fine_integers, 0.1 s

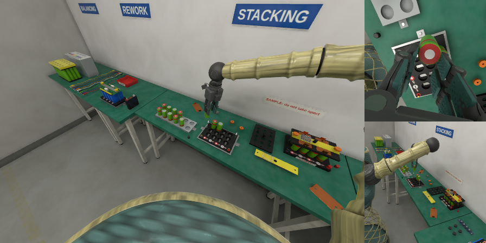R 727 -58 179, 1 0 -100, 52 -86 1, 31. Camera 131 13 644, 70 12 -70, 17 -99 0
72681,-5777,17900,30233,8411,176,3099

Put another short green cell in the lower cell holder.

71130,-10955,18573,30698,6549,34,2235
